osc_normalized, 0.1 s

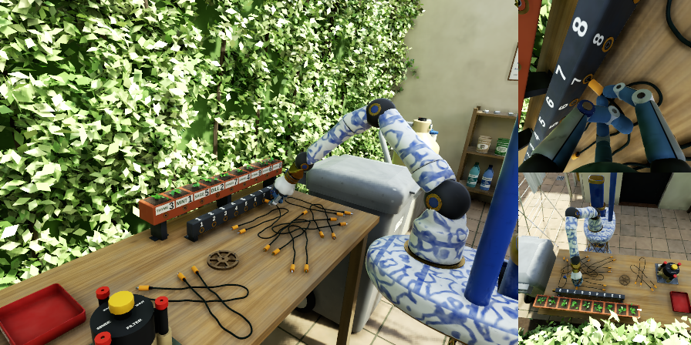R 693 -79 39, 55 1 -84, -84 -3 -55, 14, tips 0 29 102, 9 1 142, -8 0 142. Base. Camera -16 976 602, 56 -76 -32, -79 -61 4

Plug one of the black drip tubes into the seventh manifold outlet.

[0.013, -0.003, -0.001, 0.000, 0.000, 0.000, 1.00, 0.000, 0.000, 0.000, 0.000, 0.000, 0.000, 0.000, 0.000, 0.000, 0.000, 0.000, 0.000]
